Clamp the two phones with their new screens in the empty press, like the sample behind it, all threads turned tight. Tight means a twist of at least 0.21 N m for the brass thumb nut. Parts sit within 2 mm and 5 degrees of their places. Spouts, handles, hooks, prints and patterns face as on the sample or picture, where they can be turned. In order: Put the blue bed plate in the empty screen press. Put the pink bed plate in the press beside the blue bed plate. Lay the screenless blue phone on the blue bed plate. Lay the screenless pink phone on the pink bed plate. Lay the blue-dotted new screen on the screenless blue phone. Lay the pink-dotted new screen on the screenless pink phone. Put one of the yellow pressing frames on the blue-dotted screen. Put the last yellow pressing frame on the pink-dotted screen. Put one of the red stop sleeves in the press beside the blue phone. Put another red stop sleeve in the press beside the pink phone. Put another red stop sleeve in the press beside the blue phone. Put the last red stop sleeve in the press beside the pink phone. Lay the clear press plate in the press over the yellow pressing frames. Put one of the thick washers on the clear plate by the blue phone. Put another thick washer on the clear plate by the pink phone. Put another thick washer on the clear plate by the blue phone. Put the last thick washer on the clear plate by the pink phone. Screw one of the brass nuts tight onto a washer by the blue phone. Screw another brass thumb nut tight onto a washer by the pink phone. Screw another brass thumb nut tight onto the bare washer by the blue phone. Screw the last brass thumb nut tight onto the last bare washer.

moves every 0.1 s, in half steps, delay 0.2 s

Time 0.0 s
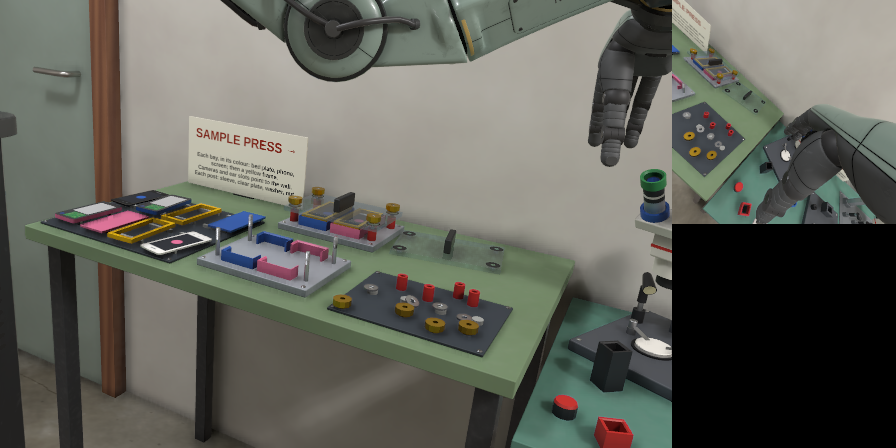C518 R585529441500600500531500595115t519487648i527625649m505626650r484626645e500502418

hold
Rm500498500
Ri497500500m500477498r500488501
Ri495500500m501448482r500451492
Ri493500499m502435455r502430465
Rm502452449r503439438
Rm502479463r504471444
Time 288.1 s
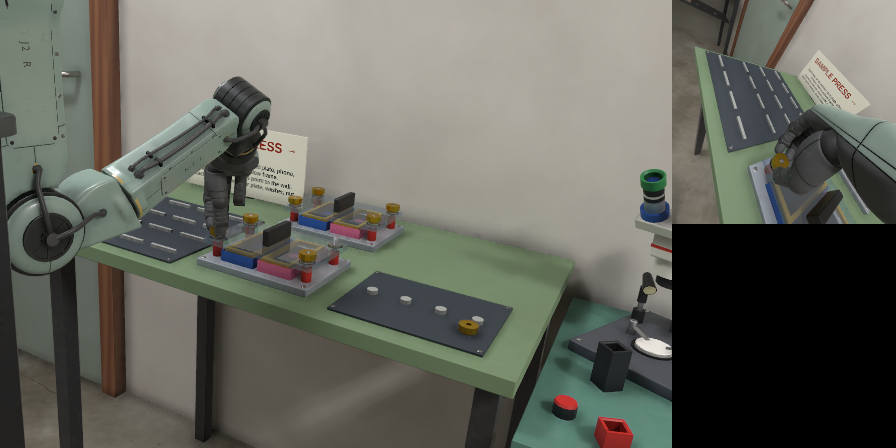C518 R454591515499600501484499599019t516536648i531574649m508574649r487550569e413565424

R502498500502538500500t511527491i497488496
hold
hold
R500500500500526500500t514528491
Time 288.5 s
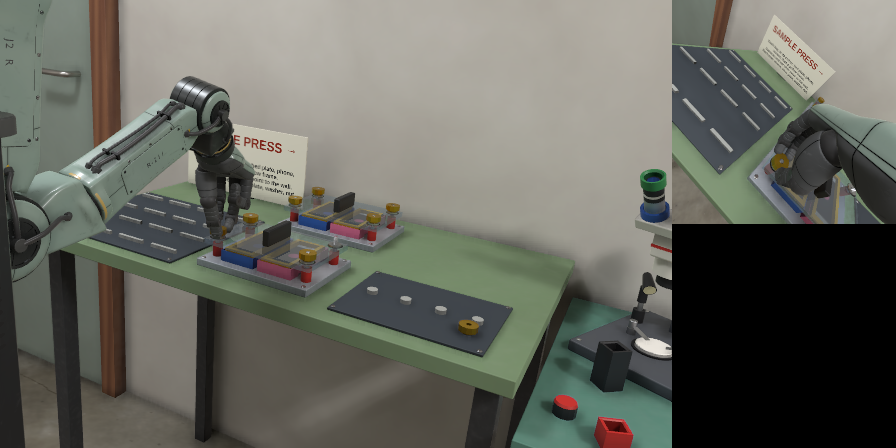C518 R454591515500600503524497597018t513537648i531573649m508574650r487552567e408564415

R500500500498552500500
R500500500500558500500
R498500502500552500500
R496498502500530500500t516527490i497486495m500490495
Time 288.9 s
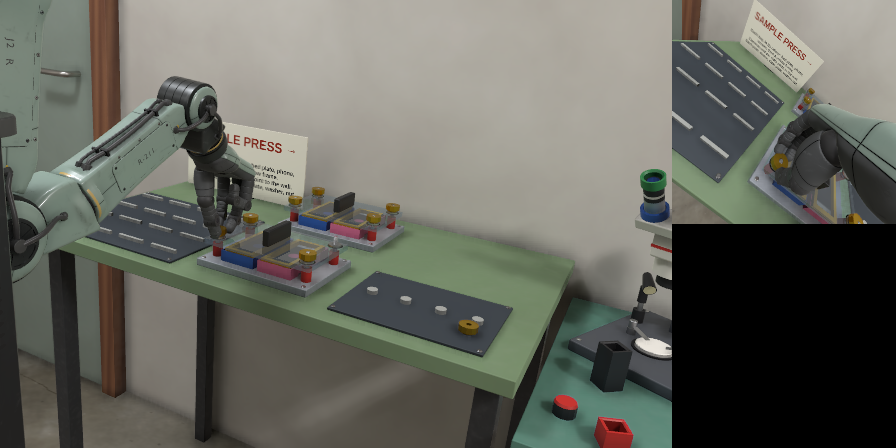C518 R455591514501600502548498588016t513537648i532574649m507572649r487552568e409564412

hold
Rt519527490i496486495
hold
R498500502500508500500t520527490m499489495
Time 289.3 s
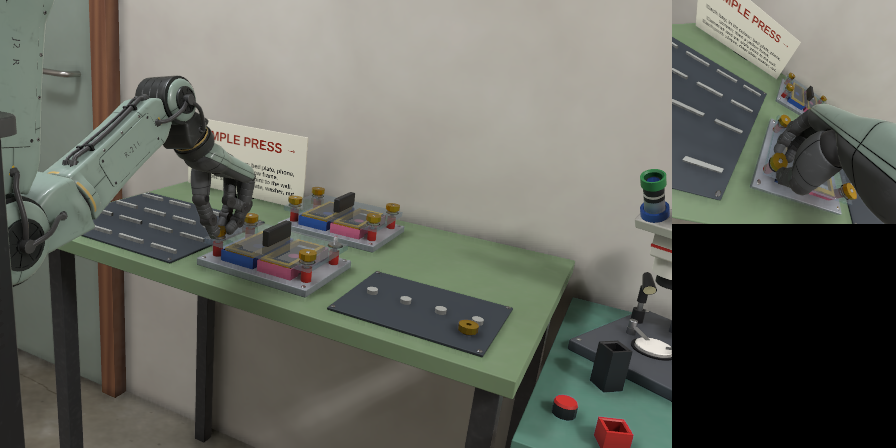C518 R455591514501600502563497578015t511538647i532573649m508571649r487552568e410564411

R498500502498532500500
R496500502498552500500t521528490
R496500504500560500500
R498498504500548500500t522528490i496484495
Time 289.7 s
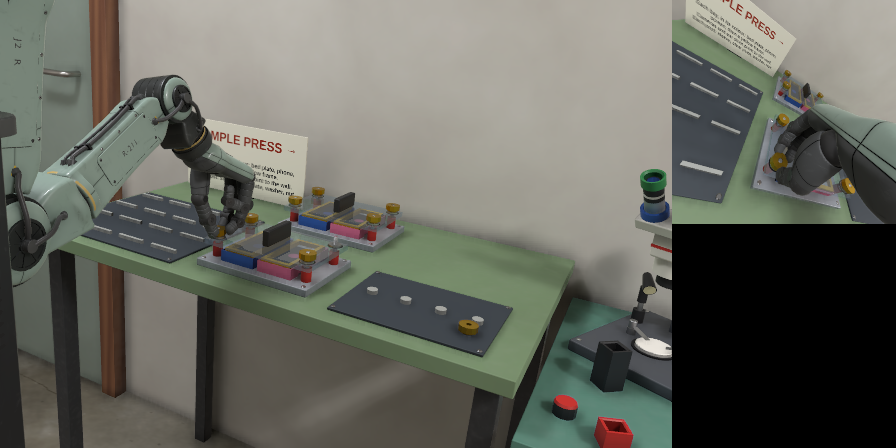C518 R455591514502600502570497571015t512538647i531574650m507571648r487552568e411564412

R498498504498524500500
hold
Ri497483493m500494497
hold
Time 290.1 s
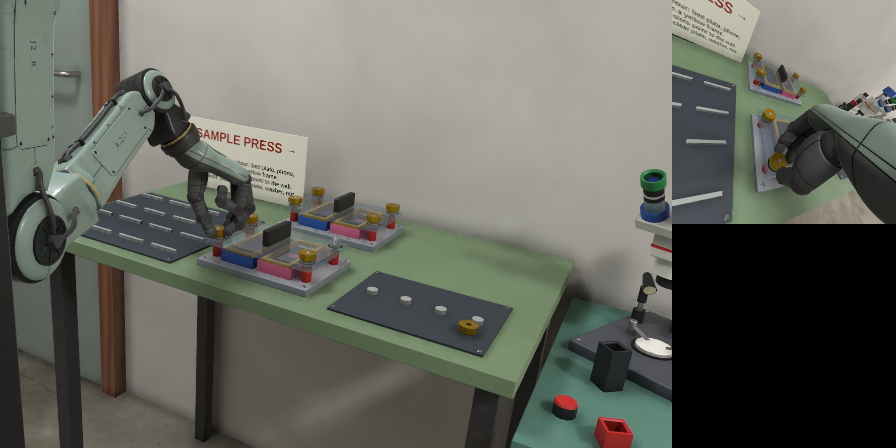C518 R455591514503600501589497546015t512538647i530575650m507569648r487552568e413565416

Rt511514496i499491497m500498499
Rt499500500i500500501m500501500
Rt500499500
Ri500501500m500501500
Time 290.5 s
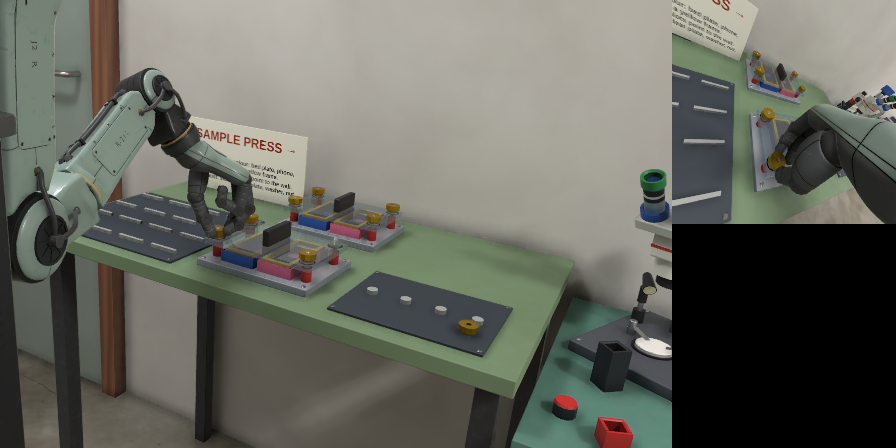C518 R455591513503600501589497546014t513538647i530575650m507567647r487552568e413565416

Rt503500500
Rt503500500i500502500m500501500
Rt504497500i500505500m500505500r500500501
Rt507494500i500507500m501511501r500498505
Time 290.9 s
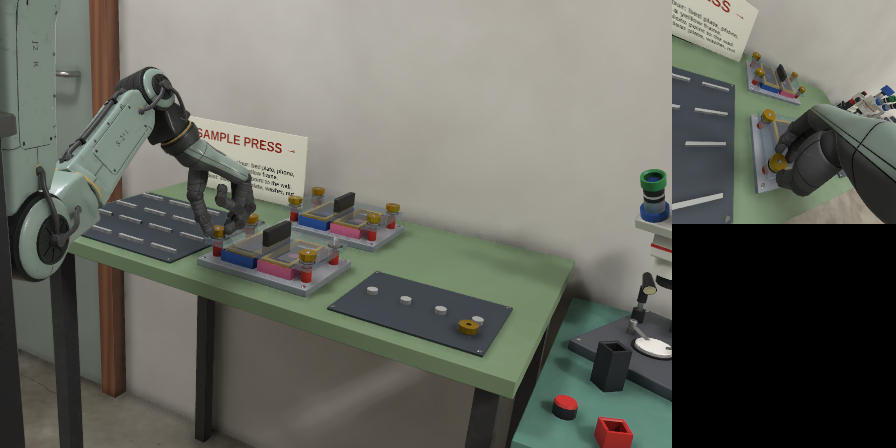C518 R455590514503600501589497545019t510535648i530577650m507570647r487552568e414565417

Rt508494501i501504500m501513502r500499506
Rt505497501i501502500m501510502r500499506
Rm501503501r500499506
Rt500501500r500498505
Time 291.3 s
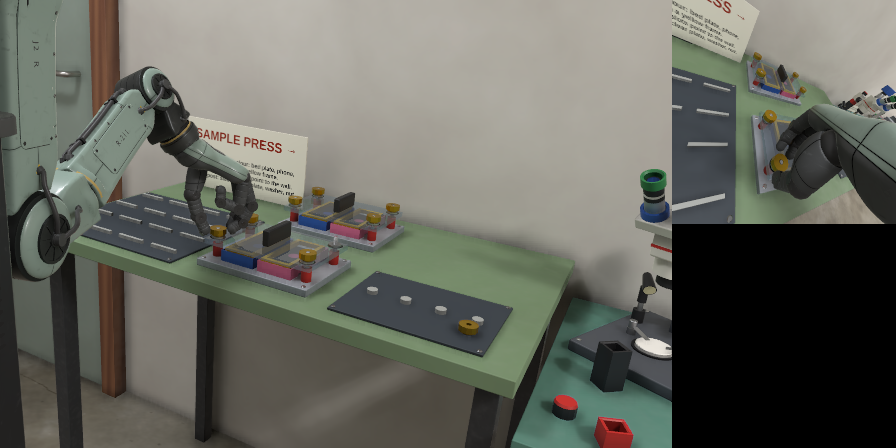C518 R454591515502600501589497545033t517530648i530583650m507580649r487551572e414565418

R500492500r500498504
R500474500
R506460497500498500500
R515456490500492500500r500500501
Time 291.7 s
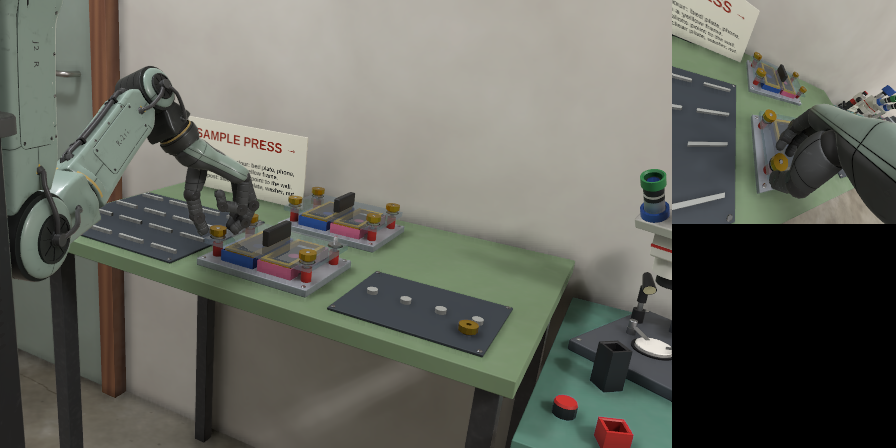C518 R454589515502600501589498545035t519529648i531583650m508583649r487549579e414565419

R532464482500486502500t500497500i500503499m500503500
R550482474500480500500
R559494467500476500500i500502500
R559498467500474500500
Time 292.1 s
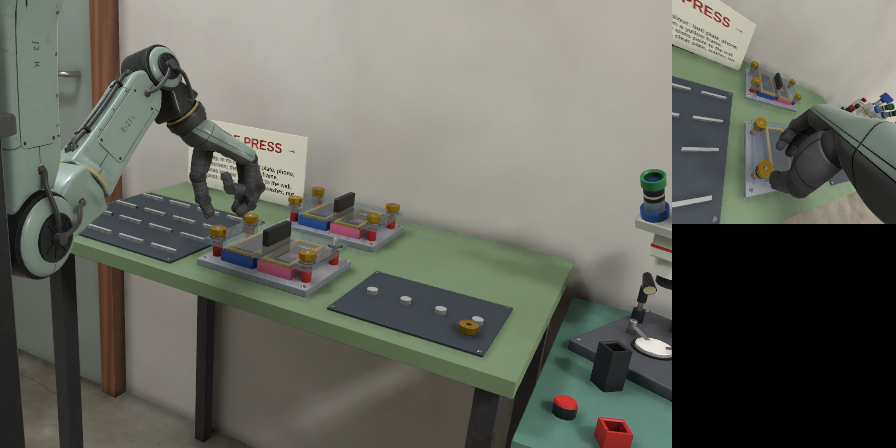C518 R458581513502600501586498551036t519529648i531583650m508584650r487548580e413565420

R559498469500474498500
R559500469500474498500
R559502469500474500500
R559502467500476500500
